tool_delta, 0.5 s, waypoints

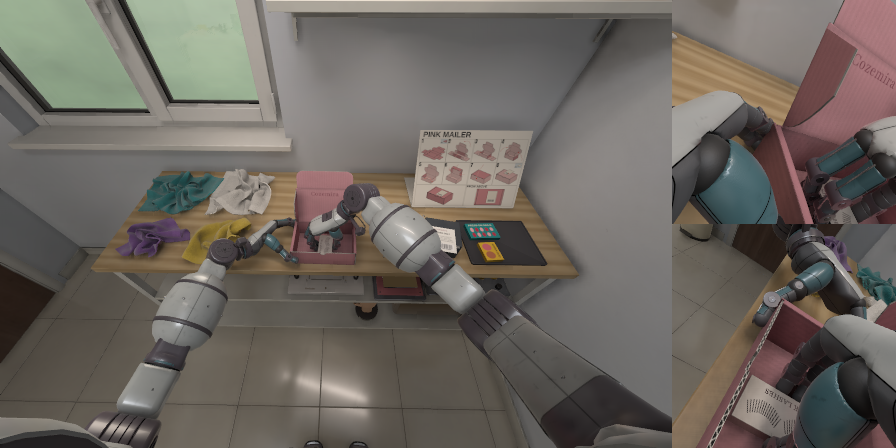R -40 729 513, 1 100 -1, -100 1 7, 47, tips 21 23 153, 30 90 155, 6 90 155. L -137 717 525, 89 46 0, 0 0 -100, 119, tips 21 20 147, 30 -136 150, 6 -130 154. Base. Head 1 50. Camera 1514, 0 77 64, 100 0 0

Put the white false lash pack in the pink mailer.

R500500500500500500516t500492500i500510500m500511500 L500500500500500500499t498491502i500512504m499507501 B500500500
